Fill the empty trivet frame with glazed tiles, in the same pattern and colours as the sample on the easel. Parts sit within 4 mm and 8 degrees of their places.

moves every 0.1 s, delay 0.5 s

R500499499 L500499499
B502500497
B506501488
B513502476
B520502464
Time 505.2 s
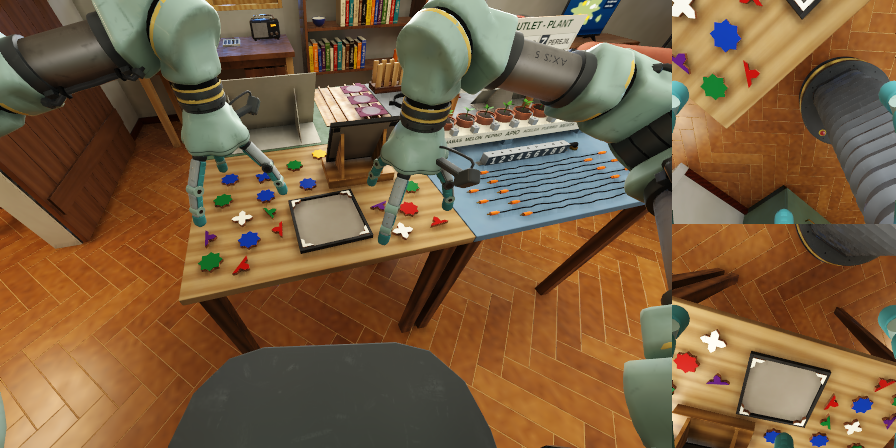C548 R530577333500600499400500497142t500418647i571541647m429541647e596533316 L457574341500600500600500503142t500582647i571459647m429459647e397529306 E498547

B526502453
B532502442
B536503433
B540503427
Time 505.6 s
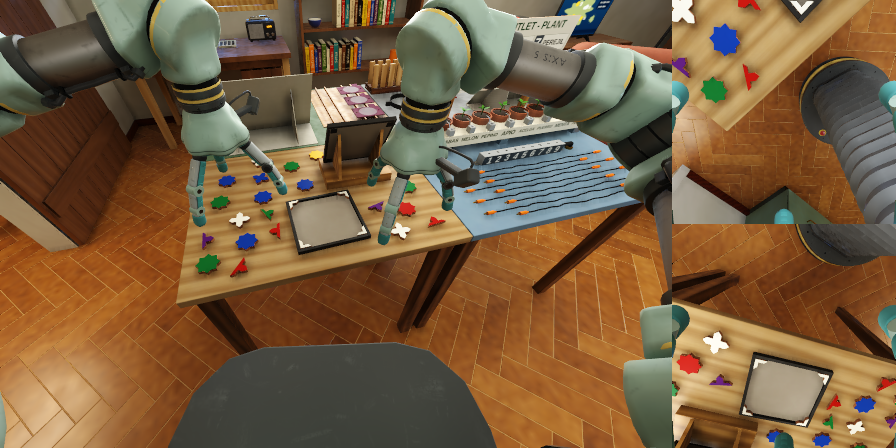C547 R530577334500600500400500497142t500418647i571541647m429541647e596534317 L457574341500600500600500503142t500582647i571459647m429459647e397529307 E498547

B543503422
B545502418
B545502416
B545502417
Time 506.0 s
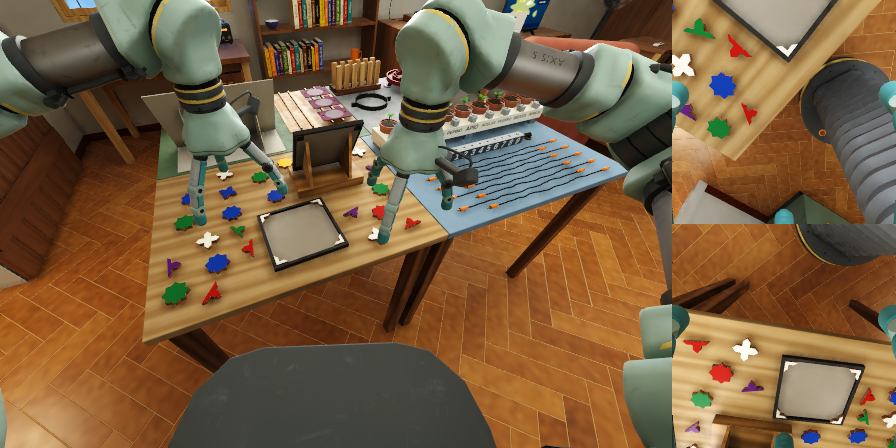C547 R530577334500600499400500497142t500418647i571541647m429541647e596534316 L457575341500600500600500503142t500582647i571459647m429459647e398529306 E498547

B544503420
B542503425
B538503431
B533502439
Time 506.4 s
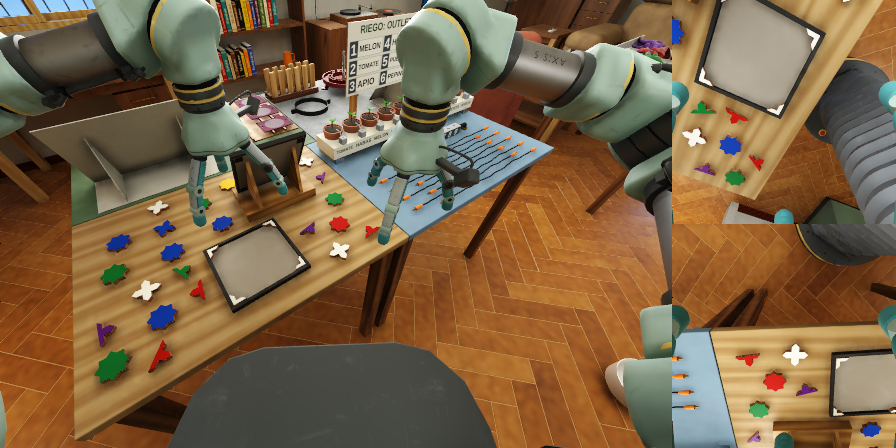C548 R530577333500600499400500497142t500418647i571541647m429541647e597533316 L457575341500600500600500503142t500582647i571459647m429459647e398529306 E498547

L501498497 B528502448
B522502459
R501498497 B516502471
B509501484
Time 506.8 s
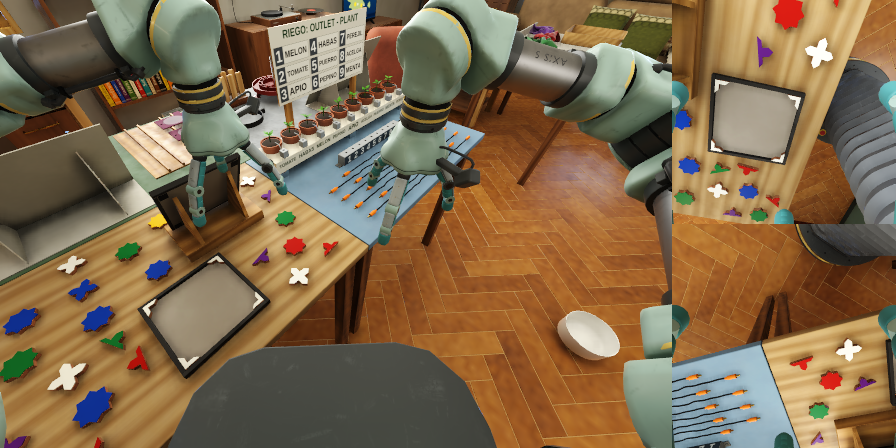C548 R530577333500600499400500497142t500418647i571541647m429541647e596533315 L457574340500600499600500503142t500582647i571459647m429459647e397528305 E498547

hold
hold
hold
hold
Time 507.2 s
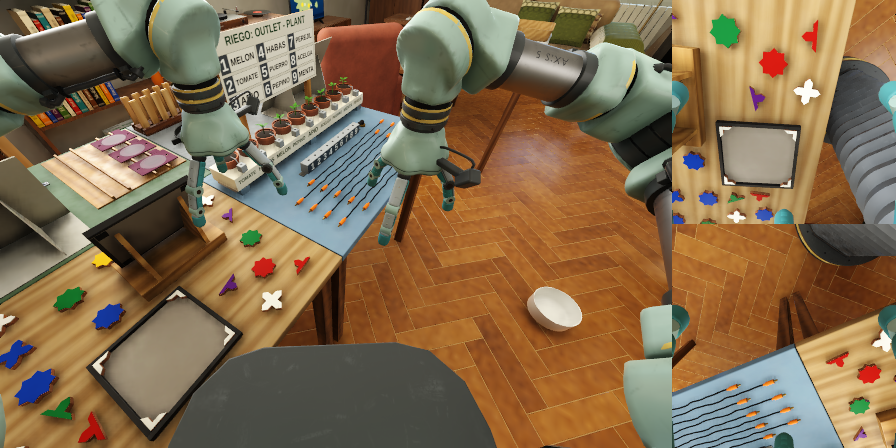C548 R530577333500600499400500497142t500418647i571541647m429541647e596533315 L457574340500600499600500503142t500582647i571459647m429459647e397528305 E498547

hold
E501500
L500499499 E517500
E544500
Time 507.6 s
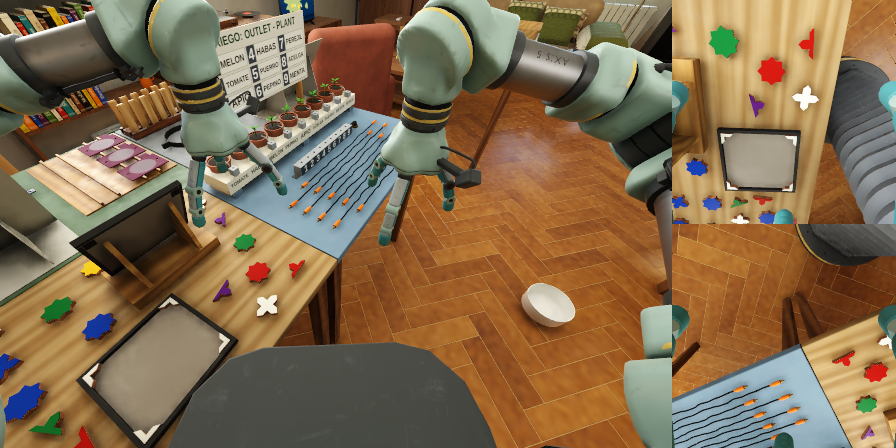C547 R530577333500600500400500497142t500418647i571541647m429541647e596533316 L457574340500600500600500503142t500582647i571459647m429459647e397528306 E498547

E575500
E591500
E585500
E558500
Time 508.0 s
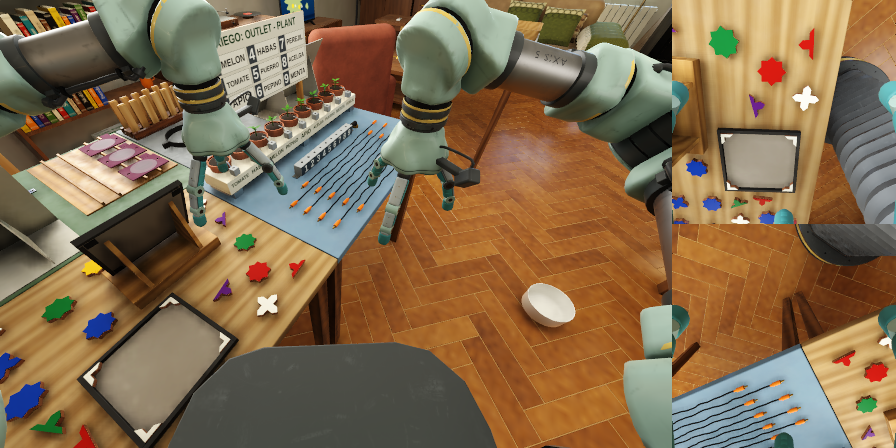C548 R531577333500600499400500498142t500418647i571541647m429541647e597533314 L458574341500600500600500502142t500582647i571459647m429459647e398529307 E498547

hold
hold
hold
hold
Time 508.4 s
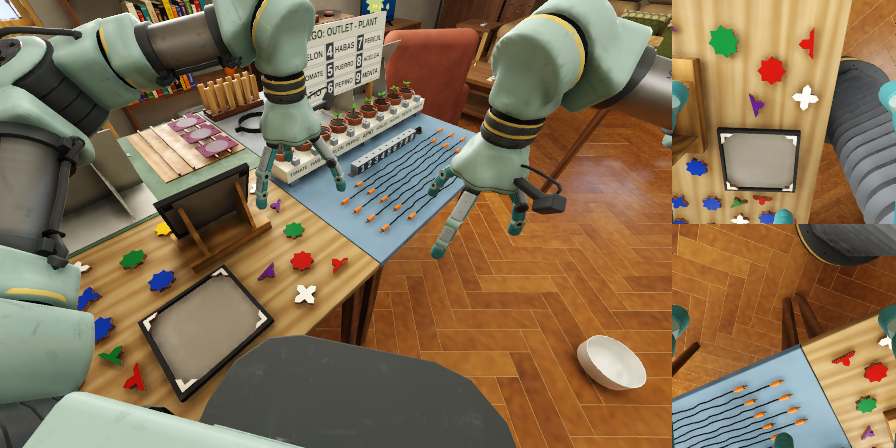C547 R562577318500600499404500529142t500418647i571541647m429541647e618533280 L495574349500600500596500471142t500582647i571459647m429459647e427529335 E517547

hold
hold
L498498502t500496500i496502500m504502500
L494498506t500488500i489506500m511506500
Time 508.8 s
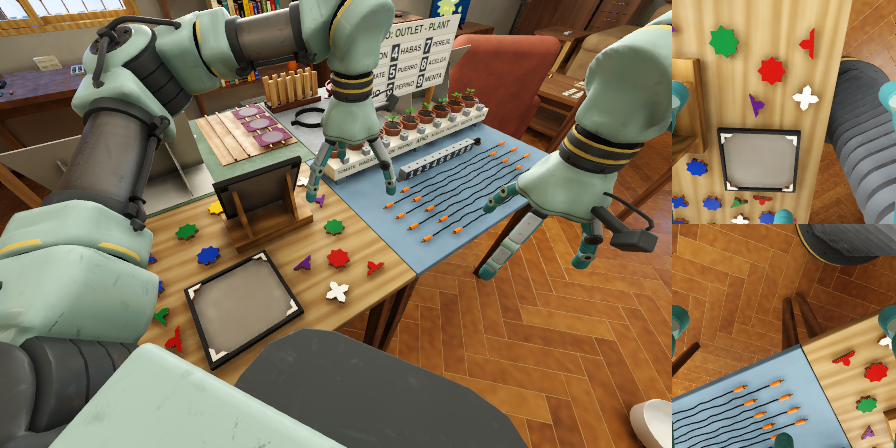C547 R571577311500600499408500539142t500418647i571541647m429541647e623533268 L507574349500600500592500461142t500582647i571459647m429459647e439529343 E523547

L485497517t500488500
L476496529500499500500t500490500i491506500m509506500
L466493542t500493500i491506500m509506500
L459492551500498500500t500495500i490506500m510506500
L455491556501498500500t500495500i490505500m510505500
L453491558501498500500t500494500i490505500m510505500
